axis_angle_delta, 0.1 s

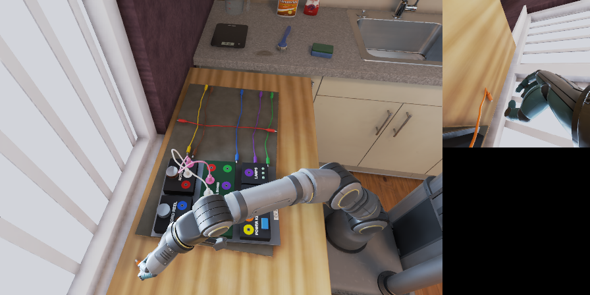R 624 239 1002, 53 -25 -81, 45 89 2, 11, tips 14 23 91, 15 56 91, 5 36 62. Base. Camera 440 381 1623, 9 -61 -79, -99 -14 -1

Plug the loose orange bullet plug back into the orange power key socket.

position: 2.3 0.8 -2.8; rotation: -0.57 -0.33 0.75 2.0; gripper: 1.1; thumb: 0.1 0.0 0.0; index: 0.0 -0.1 0.0; middle: 0.0 0.0 0.0
base: 0.0 0.0 0.0
